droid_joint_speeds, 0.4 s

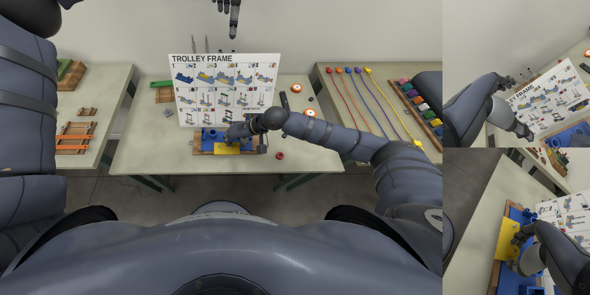R joints 48 44 -74 114 63 -53 -11, 416 -61 44, 0 -1 -100, 27 96 -1, 30, tips 14 24 124, 24 69 125, 6 69 125, -10 40 60, -22 40 54. L joints 108 12 -77 87 71 -97 72, 557 -27 424, 0 0 -100, -100 0 0, 96, tips 15 12 123, 21 -106 124, 4 -106 125, -13 -107 122, -28 -104 102. Torso joints 641. Base. Head 0 63. Camera 113 -1 612, 45 0 -89, 0 -100 0

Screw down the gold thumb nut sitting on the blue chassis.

[0.32, -0.37, -0.12, -0.70, 1.23, -0.74, -2.24, 0.68, 0.002, 0.002, 0.000, 0.000, 0.000, 0.000, 0.000, 0.003, 0.000, 0.000, 0.002, 0.010, 0.001, -0.005, 0.011, 0.00, 0.00, 0.00, 0.00, 0.00, 0.00, 0.00, 0.00, 0.000, 0.000, 0.000, 0.000, 0.000, 0.000, 0.000, 0.000, 0.000, 0.000, 0.000, 0.000, 0.000, 0.000, 0.000, 0.000, 0.000, 0.000, 0.000, 0.00, 0.00]
